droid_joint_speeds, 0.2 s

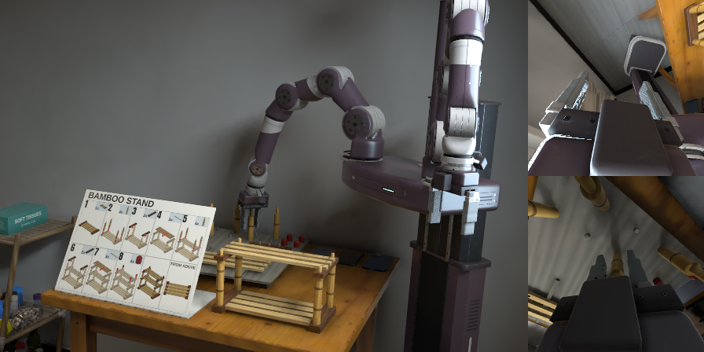R joints 62 43 55 62 -33 10 59, 237 -576 86, 0 -21 -98, -100 -1 0, 40. L joints 51 2 11 145 0 21 -51, 193 353 333, 1 1 -100, 1 -100 -1, 94. Torso joints 845. Base. Camera 1201 1410 695, -44 -87 -19, -89 44 5

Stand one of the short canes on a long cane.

[0.00, 0.01, -0.04, 0.03, 0.03, 0.01, -0.03, 1.00, 0.00, 0.00, 0.00, 0.00, 0.00, 0.00, 0.00, 0.00, 0.000, 0.000, 0.000, 0.00]
